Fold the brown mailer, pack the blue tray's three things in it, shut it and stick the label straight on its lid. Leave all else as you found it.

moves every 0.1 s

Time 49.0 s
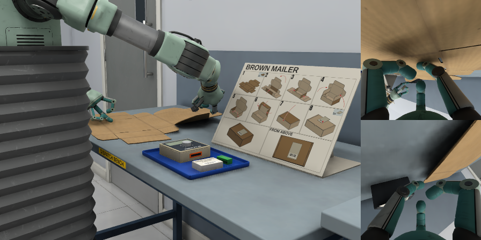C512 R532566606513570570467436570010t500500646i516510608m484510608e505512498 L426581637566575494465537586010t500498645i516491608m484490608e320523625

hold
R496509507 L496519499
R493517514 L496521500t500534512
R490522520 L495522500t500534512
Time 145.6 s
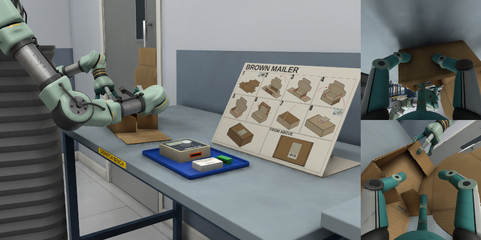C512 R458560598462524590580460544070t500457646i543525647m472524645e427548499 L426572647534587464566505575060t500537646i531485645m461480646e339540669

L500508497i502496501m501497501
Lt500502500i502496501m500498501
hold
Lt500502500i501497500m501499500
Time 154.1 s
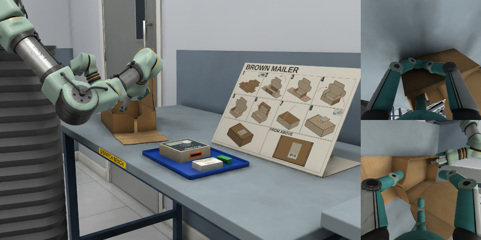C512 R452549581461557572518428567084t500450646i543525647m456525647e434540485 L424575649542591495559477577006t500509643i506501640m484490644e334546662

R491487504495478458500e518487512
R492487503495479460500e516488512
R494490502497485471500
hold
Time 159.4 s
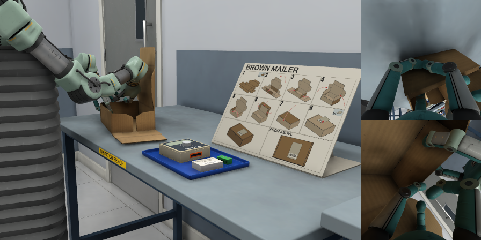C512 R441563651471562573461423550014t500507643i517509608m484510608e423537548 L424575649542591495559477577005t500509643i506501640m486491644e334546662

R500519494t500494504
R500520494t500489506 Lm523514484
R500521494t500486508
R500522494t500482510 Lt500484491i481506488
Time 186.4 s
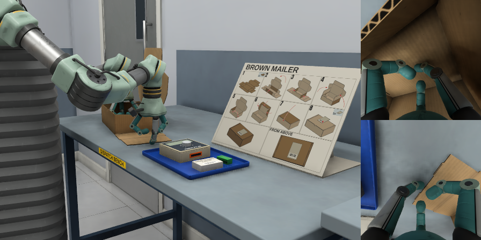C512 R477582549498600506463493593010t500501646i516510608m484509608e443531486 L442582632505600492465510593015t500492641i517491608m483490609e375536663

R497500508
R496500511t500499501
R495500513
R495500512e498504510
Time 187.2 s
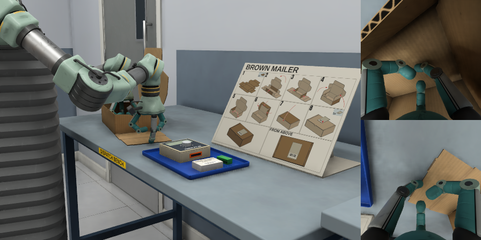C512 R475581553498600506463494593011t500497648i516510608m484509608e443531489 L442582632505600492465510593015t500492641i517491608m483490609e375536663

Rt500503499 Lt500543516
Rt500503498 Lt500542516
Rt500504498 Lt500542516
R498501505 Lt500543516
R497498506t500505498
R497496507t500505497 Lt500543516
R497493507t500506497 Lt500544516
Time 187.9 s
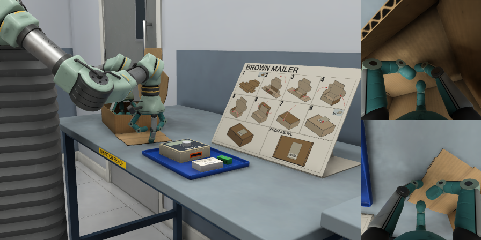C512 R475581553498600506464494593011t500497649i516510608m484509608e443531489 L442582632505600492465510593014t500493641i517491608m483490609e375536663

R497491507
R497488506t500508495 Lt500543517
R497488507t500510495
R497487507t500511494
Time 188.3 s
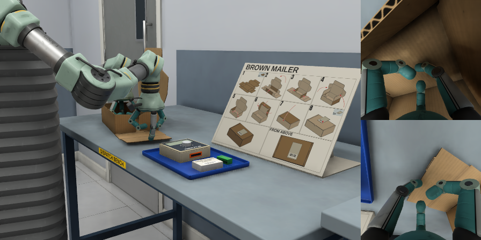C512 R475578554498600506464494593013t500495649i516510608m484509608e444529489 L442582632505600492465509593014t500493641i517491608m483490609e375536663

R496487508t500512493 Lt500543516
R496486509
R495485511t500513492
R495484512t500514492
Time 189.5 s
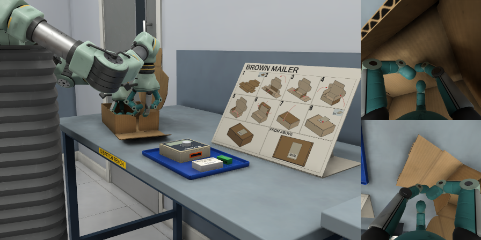C512 R470563565497600506463493593017t500511639i516510608m484509608e452520497 L442582632505599491465510593014t500493640i517491608m483490609e375536663

Rt500489507
hold
Rt500496502
hold
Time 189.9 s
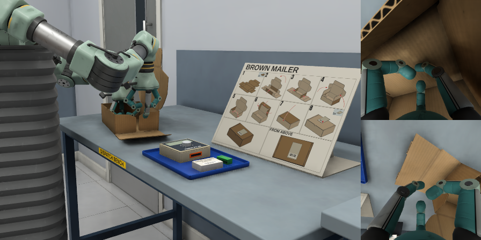C512 R470563566497600506463493593010t500501646i516510608m484509608e452520497 L442582632505600491465510593014t500494641i517491608m483490609e375536663

R501499500
R504500489502500501500
R509501477505500502500
R513507467507500502500
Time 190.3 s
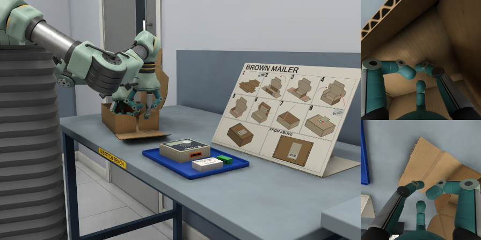C512 R471563562496600509463490593010t500500647i516510608m484509608e452521494 L442582632505600491465510593014t500493641i517491608m483490609e375536663

R515513463509500503500
R514524463510500504500e475524466
R513533467511500504500
R509542478510500504500
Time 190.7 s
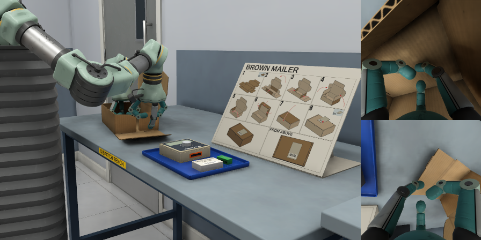C512 R476570551492598521464478591010t500500647i516510608m484509608e445527483 L442582632505600492465510593014t500494641i517491608m483490609e375536663

R504544491509500503500
R497533509506500502500
R491519523
R488505531
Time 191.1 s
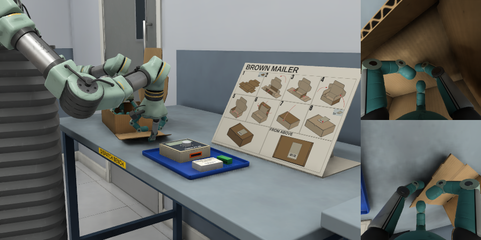C512 R475580553489596527465471589010t500500647i516510608m484509608e438535483 L442582632505600492465510593014t500494641i517491608m483490609e375536663

R487497533e501506522
R490488526
R493479518
R495470513
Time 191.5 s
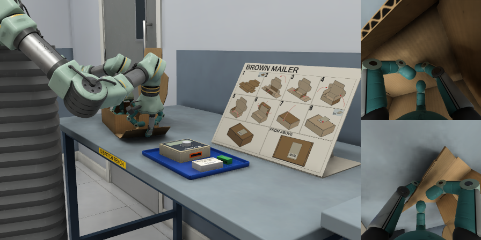C512 R472577560490596527465471589010t500500647i516510608m484509608e439535488 L442582632505600491465510593014t500493641i517491608m483490609e375536663

R495464513
R494460517
R492458522
R489458528e520478519
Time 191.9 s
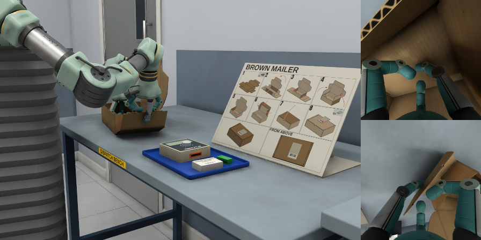C512 R470564566490596527465471589010t500499647i516510608m484509608e445529489 L442582632505600492465510593014t500494641i517491608m483490609e375536663

R487460534t500502499
R485465539
R484470543
R482476546t500504498
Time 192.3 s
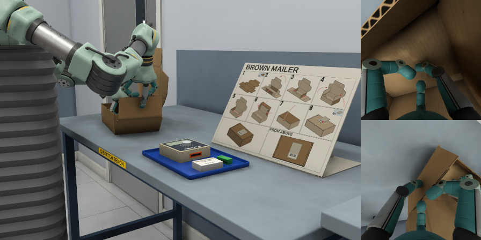C512 R465554577490596527465471589012t500496649i516510608m484510608e451522498 L442582632505600492465510593014t500494641i517491608m483490609e375536663

R482482548t500506497e508490541
R481489548t500508496e503495543
R483495543t500509495e499499538
R494501517t500510494i501498500m499499500e497503514
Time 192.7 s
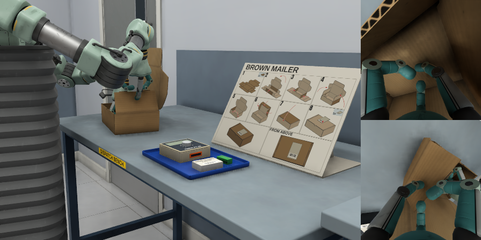C512 R460550590490596527465472589010t500500647i516510608m484510608e453519511 L442582632505600491465510593014t500493641i517491608m483490609e375536663

R505505487i500499500
R515508463501500500500
R519510451501497499500
R518511449503490495500e489514453
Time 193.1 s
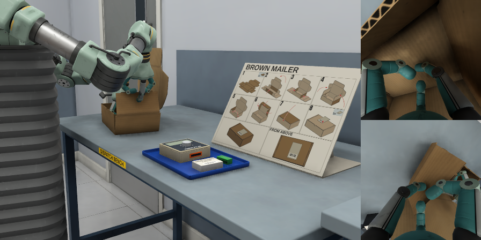C512 R464552581490596528463471588013t500505643i517509608m483509608e452521504 L442582632505600491465510593014t500494641i517491608m483490609e375536663

R515512451506482491500t500497502e483520453
R511512455508476488500t500496503m501500500e477524456
R509511458508473486500t500496503e474525459
R508511460508471485500
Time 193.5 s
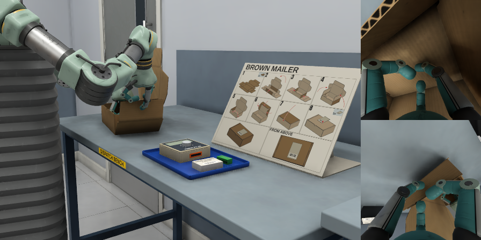C512 R468556566494594534439470573010t500501646i517509608m484509608e446527489 L442582632505600491465510593014t500494641i517491608m483490609e375536663

R508511461509471485500
R508511461509470485500
R508511461509470485500
R508511462509470485500e470518472
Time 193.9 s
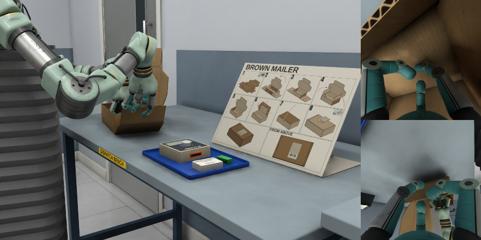C512 R470560554497591542415475546010t500500647i517509608m484509608e437534478 L442582632505600491465510593014t500494641i517491608m483490609e375536663

R508511462509470485500e470517476
R508511462509470485500 L495517503
R507510464509472485500 L495516502
R505507474506479489500
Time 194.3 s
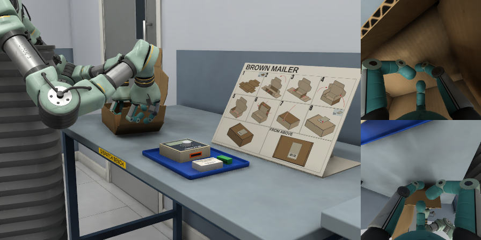C512 R473563542496586551402487515010t500500647i517509608m484509608e428539470 L442582632505600492465509593013t500494641i517491608m483490609e375536663

R503504486
R501501496501495497500
hold
hold
hold
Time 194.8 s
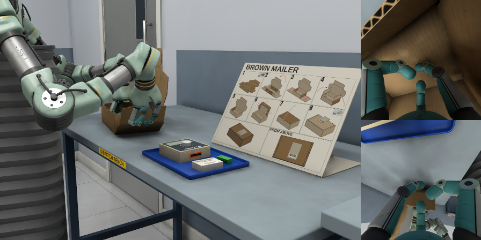C512 R473564539496585552401491507010t500500647i517509608m484509608e425540468 L442582632505600492465509593013t500494641i517491608m483490609e375536663

Rt500499500i500500501m499500501
Rt500488504i503502511m497502511
Rt500467508i517510531m482510531
Rt500438505i540523538m460523538
Rt500432497i549528527m451528527
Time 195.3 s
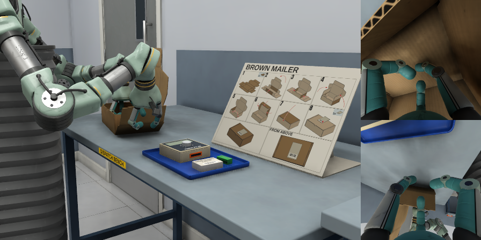C512 R473564539496585552401491507053t500469655i531518637m469518637e425540468 L442582632505600492465509593013t500494641i517491608m483490609e375536663

R500499501i536521510m464521510
Rt500474493i519511500m481511500
Ri508505498m492505498
Rt500496498
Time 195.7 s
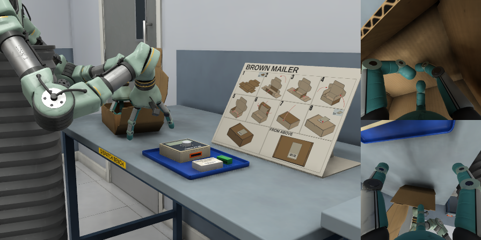C512 R473564539496585552401491507142t500419648i569539647m431540647e425540468 L442582632505600492465509593013t500494641i517491608m483490609e375536663

R500500502
R498507507
R496514512
R494520516
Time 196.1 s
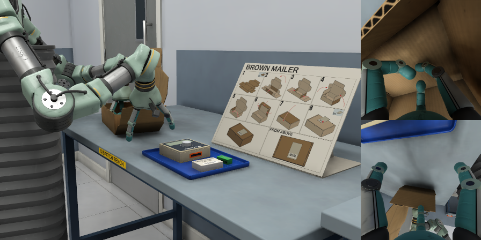C512 R473566540496585552401491507142t500418646i571541647m429541646e425541469 L442582632505600492465509593013t500494641i517491608m483490609e375536663

R494521516e489516518
R495516512
hold
hold
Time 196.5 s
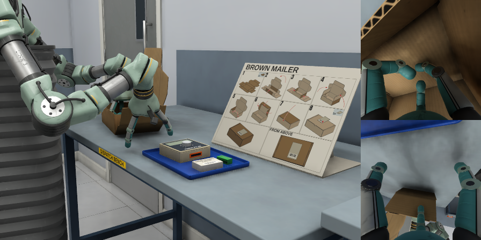C512 R471571544496585552401491507142t500418646i571541647m429541646e422545474 L442582632505600492465509593013t500494641i517491608m483490609e375536663

hold
hold
hold
R496491511t500509500i492496500m508495500
R492483520t500513500i489494500m511494500
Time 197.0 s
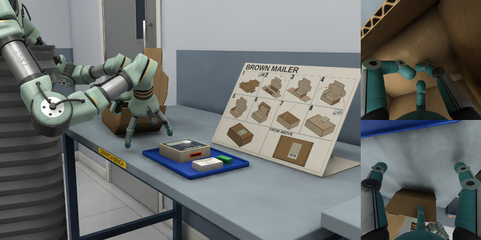C512 R471571545496585552401491508142t500419647i569540647m431540647e422545474 L442582632505600492465509593013t500494641i517491608m483490609e375536663

R490477527t500512500i490494500m510494500
R488477530t500509500i491494500m510494500
R487479532t500506500i490494500m510494500e514496516
R486481534t500505500i490494500m510494500e513498519
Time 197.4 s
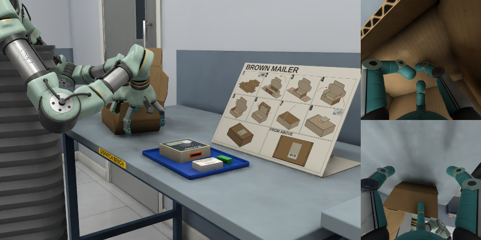C512 R468564553496585552401491508113t500434647i556532647m445532647e426543477 L442582632505600492465509593013t500494641i517491608m483490609e375536663

R486483536t500505500i490495500m510494500e512499522
R486485537t500507500i490494500m510494500e512499524
R486487537t500508500i490494500m510494500e510499525
R486490535t500509500i490494500m510494500e508500525
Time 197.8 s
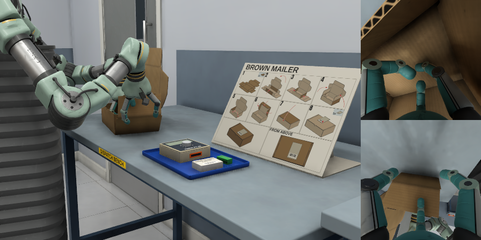C512 R463559564496585552401491508090t500442647i544525647m457525647e430543484 L442582632505600492465509593013t500494641i517491608m483490609e375536663

R487494533t500509500i496498500m504498500e505502525
R487497531t500509500i496498500m504498500e502503524
R488499529t500508500i496498500e501504523
R489501527t500500499i498499500e499504522
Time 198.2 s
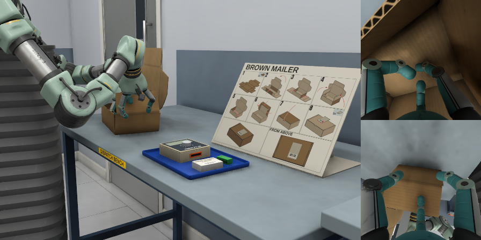C512 R459558574496585552401491507073t500452647i538522647m464521647e431543492 L442582632505600492465509593013t500494641i517491608m483490609e375536663

R490503524t500507499i489494498m510494498e498505520
R491505522t500515497i480488494m519489494e496505518
R492506520t500522496i474485491m525486491e495506517
R493508518t500500501i507504501m491505502
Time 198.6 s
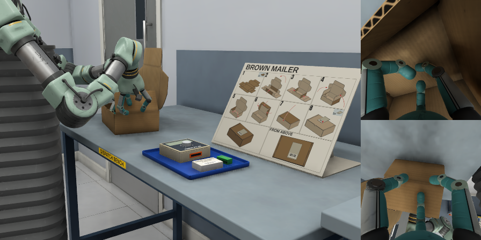C512 R456559581496585552401491507038t500466644i521512642m480511642e430545498 L442582632505600492465509593013t500494641i517491608m483490609e375536663

R494509515i515509504m481511505
R495509513m474515506
R495509511m479513504
R495510511t500499500m481512503
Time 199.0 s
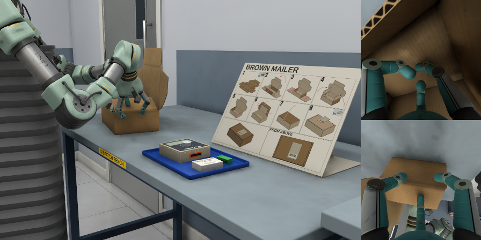C512 R455562585496585552401491507065t500459647i535520646m465519646e428547501 L442582632505600492465509593013t500495641i517491608m483490609e375536663

R496510510m486509501
R497509508m493505500
R497507506m498502500
R496505505m503500500
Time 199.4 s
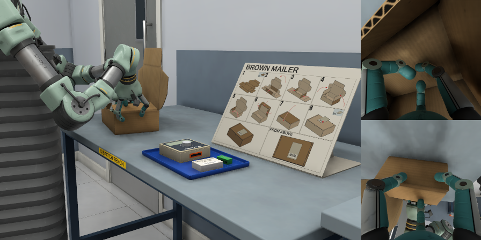C512 R454565587496585552401491507075t500459647i535521646m452527647e426548503 L442582632505600492465509593013t500494641i517491608m483490609e375536663

R496504504m505498500
R496503503m508497500
R496503502m509497500
R496503502m511497500
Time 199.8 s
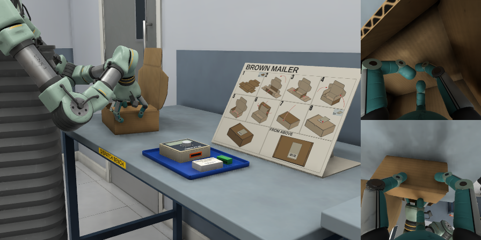C512 R453565588496585552401490507073t500459647i535521646m455525647e425549504 L442582632505600492465509593013t500494641i517491608m483490609e375536663

R496504501499500499500m511497500
R497506501498500498500m512497499 L495516503
R497508500m511497499e492505503 L495513502
R497510500498500498500m510497499 L495509501
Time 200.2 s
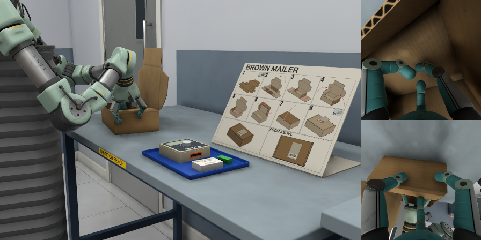C512 R451567588497586552401492508068t500459647i536520646m462522647e424550504 L442582632505600492465509593013t500495641i517491608m483490609e375536663

R497512500498500498500m509498499 L496505500
R497513500498500497500m508498499 L496503500t500541515
R497514500498501497500 L495504502
R497514500498501497500 Lt500538512
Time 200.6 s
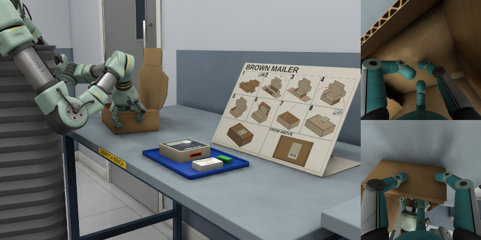C512 R451570588498586551401493508065t500459647i536521646m467519646e420552504 L442581630504600492465509593009t500500646i517491608m483490609e377535663

R497510500498500498500m503501500
Rm502501500
R499503501m501501500
Rm500501500
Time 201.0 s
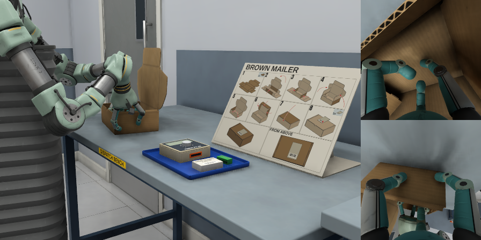C512 R450573588500587549400496508064t500458647i536521646m468519646e419553504 L442580631504600493465508593013t500506649i517491608m483490609e377534664

Lt500529508
R500501500m500501500 Lt500528508
Rm500501501 Lt500527508
Rt500504500i497498500m500500501 Lt500525508
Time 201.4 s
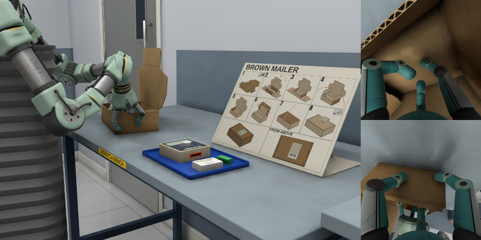C512 R450574588500587549400496508066t500458647i536521646m466521646e419553504 L442580631504600493465508593013t500506649i517491608m483490609e377534664

R500501500498501498500t500505500i496498500m500499500 Lt500524508
R500501501498501497500t500505500i496498500m500499500 Lt500523508
R499501501497501496500t500505500i496498500 Lt500522507
R499501501497501496500t500505500i496498500 L496510502t500521507
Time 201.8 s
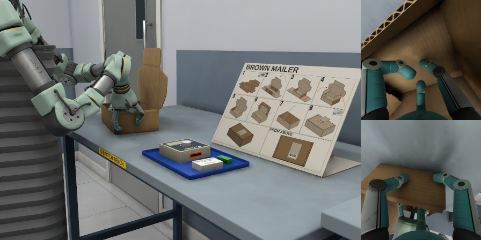C512 R450574588503588548400498509061t500463647i532519646m464521647e418553505 L442580631504600493465508593012t500505649i517491608m483490609e377534664

R499501501497501496500t500505500i496498500 L497507500t500521507
R498501501497501496500t500505500i496498500 L497504499t500520507
R498501501496501495500t500506500i496498500 L498500497t500519507
R498500500496501495500t500506500i496498500m500499500 L498496497t500517506
